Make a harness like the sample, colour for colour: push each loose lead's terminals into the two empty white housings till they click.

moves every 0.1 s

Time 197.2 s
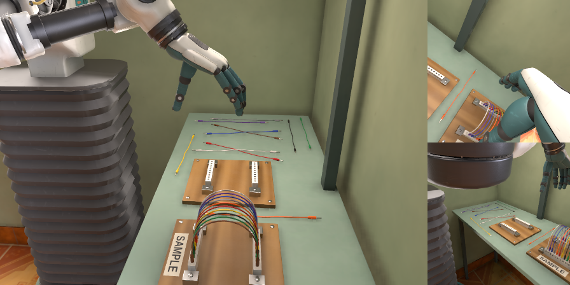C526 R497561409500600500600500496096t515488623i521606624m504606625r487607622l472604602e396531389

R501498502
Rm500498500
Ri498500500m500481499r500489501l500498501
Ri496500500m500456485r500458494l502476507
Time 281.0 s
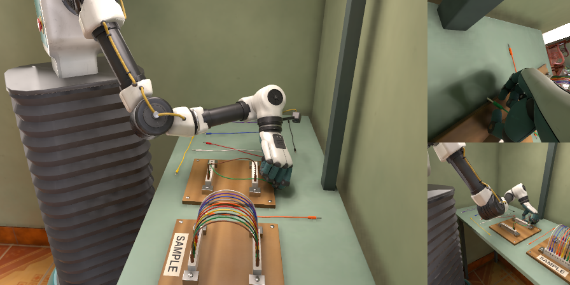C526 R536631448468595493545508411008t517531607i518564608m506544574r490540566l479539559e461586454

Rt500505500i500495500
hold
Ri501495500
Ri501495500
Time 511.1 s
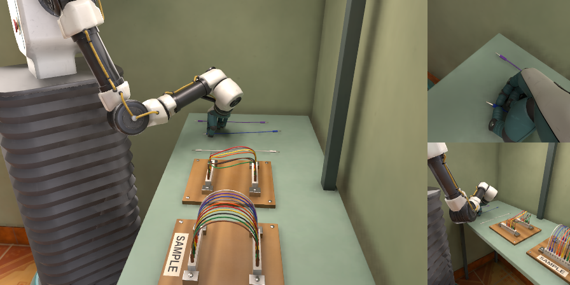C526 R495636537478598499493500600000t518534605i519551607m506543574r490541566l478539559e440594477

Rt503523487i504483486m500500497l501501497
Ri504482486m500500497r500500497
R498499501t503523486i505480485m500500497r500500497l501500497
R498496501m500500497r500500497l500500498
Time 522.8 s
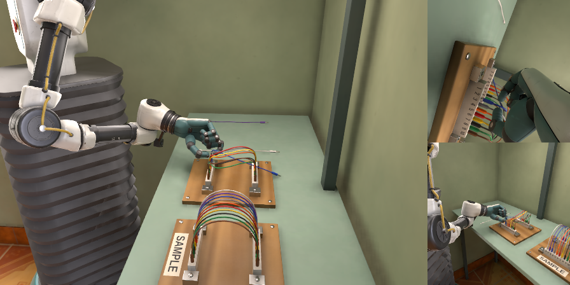C526 R499617462546536419587500549004t517533607i518561608m507544572r490541564l478540557e394586443

Rm500500502r500500502l501500502
Rr500500502
Rt500504500i501494500m500499502r500500502l501499502
hold
Ri501494500
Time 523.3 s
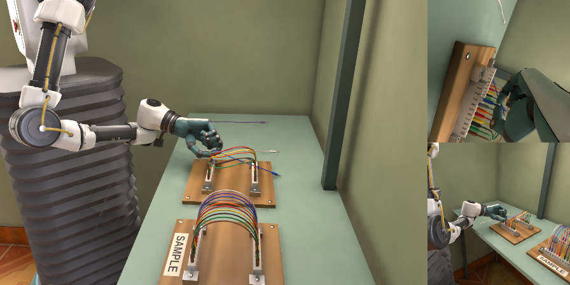C526 R499617462546536419587500549000t517537607i519556608m507543574r490540566l479539560e394586443

Rt500502500i500494499
Ri500496499
Rt500502500i501495499
Rt500504500i501495499
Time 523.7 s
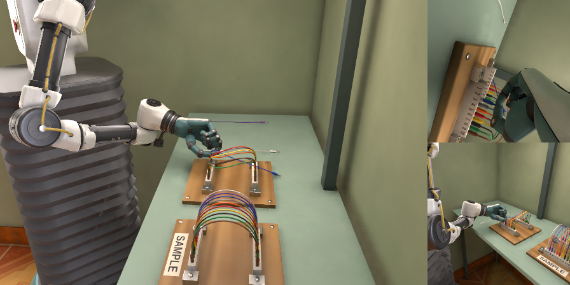C526 R499617462546536419587500549000t517538607i519551608m507543574r490540566l479539560e394586443

R501499501500500499500t500505500
Rt500501499i500498499
R500501501t501511493i502489492m500500499r500500498l500500498
R500503501t503520485i504481484m500500497r500500497l500500497
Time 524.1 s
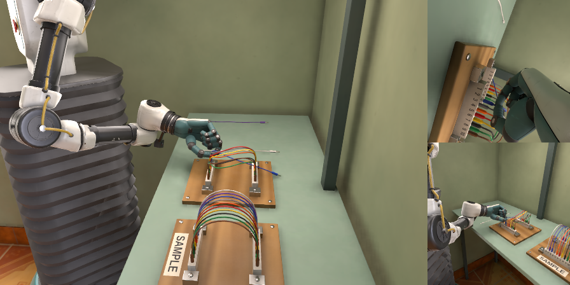C526 R499617462546536419587499549000t517539607i519551609m507543574r490540566l479539559e394586443

R500505501t505526480i506477478r500500497
R500506500t505524481i506478479m500500497r500500497l501501497
R500508499i506478480m500500497r500500497
R500510499t504522484i505480482m500500497r500500497l501501498
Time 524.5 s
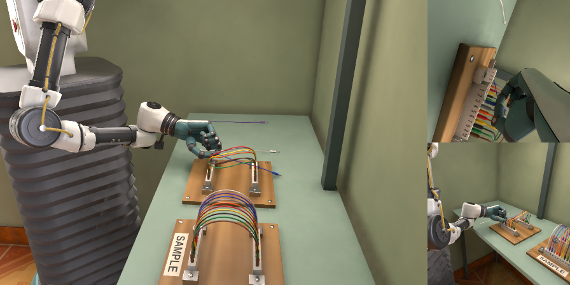C526 R499618463547535419587499550000t517540606i519550608m507544569r490540561l479540555e394586443

R500510499t504519487i505482485m500500497r500500497l500500498
R499510499t503517489i504484488m500500497l500500498
R499509499t502514491i503487490r500501498l500501498
Rt502511494i502489493l500501500
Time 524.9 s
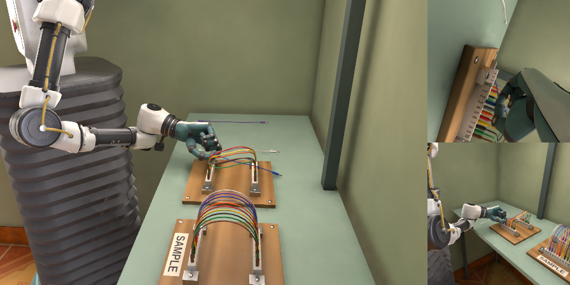C526 R499619462547535419587499550000t516540606i519551608m507544566r490541559l479541553e394586443

Rt502508496i502492495m500500501r499501501l500500501
Rl500499502
Ri502491494m499500502r500500502
hold
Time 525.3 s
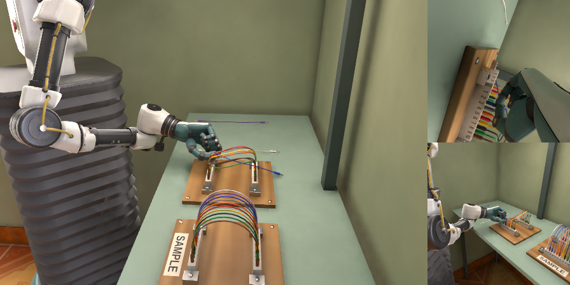C526 R499620463547535419587499550000t515540606i519551608m506543567r490541560l478540555e394586443

Rt503510494i502490493
hold
Rt504511494i502489493
R499502499t504507496i501493495m500500501r500500501l500500501
